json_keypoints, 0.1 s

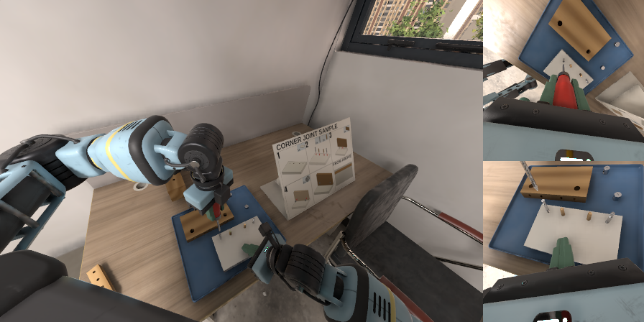R 393 51 37, 30 66 -69, 92 -40 1, 0. L 407 143 197, 0 -1 -100, 94 -35 0, 27. Base. Camera 191 20 580, 73 18 -66, 23 -97 0
{"right": {"points": [357.3, -28.3, 119.9, 383.8, 55.3, 37.4, 402.1, 47.3, 37.6]}, "left": {"points": [406.8, 144.0, 316.7, 428.9, 134.8, 196.8, 385.0, 151.1, 196.6]}, "base": [0.0, 0.0, 0.000]}

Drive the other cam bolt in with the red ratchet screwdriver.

{"right": {"points": [357.4, -28.1, 114.6, 383.8, 55.3, 31.9, 402.1, 47.3, 32.1]}, "left": {"points": [406.3, 143.3, 310.7, 416.6, 140.1, 190.8, 397.2, 145.6, 190.6]}}
